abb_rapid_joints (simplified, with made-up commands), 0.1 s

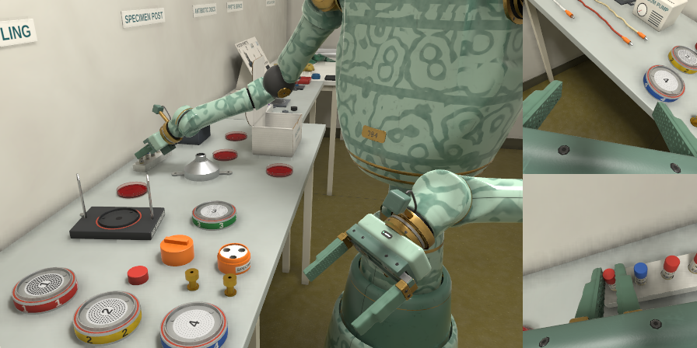R joints 0 37 13 60 -1 -31 -112, 385 -715 56, 50 -65 -57, -80 -60 -2, 14. L joints 2 43 -39 116 -2 -51 -108, 441 213 136, 84 -15 -52, -16 -99 1, 110. Torso joints 451. Base. Camera 796 557 523, -52 -76 -39, -82 57 -1
T_ROB_R: MoveAbsJ [0.2,37.3,12.9,60.5,-0.8,-31.1,-112.1], v10, fine, tool0;
T_ROB_R: g_MoveTo 14.1;
T_ROB_L: MoveAbsJ [2.2,42.6,-39.3,116.4,-1.8,-51.3,-107.7], v10, fine, tool0;
T_ROB_L: g_MoveTo 110.0;
Set_torso [450.6];
Set_base [0.0,0.0,0.0];

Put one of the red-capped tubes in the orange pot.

T_ROB_R: MoveAbsJ [-3.9,39.4,14.0,68.7,5.0,-37.3,-111.7], v400, fine, tool0;
T_ROB_R: g_MoveTo 12.0;
T_ROB_L: MoveAbsJ [2.1,42.6,-39.3,116.5,-1.9,-51.3,-107.6], v10, fine, tool0;
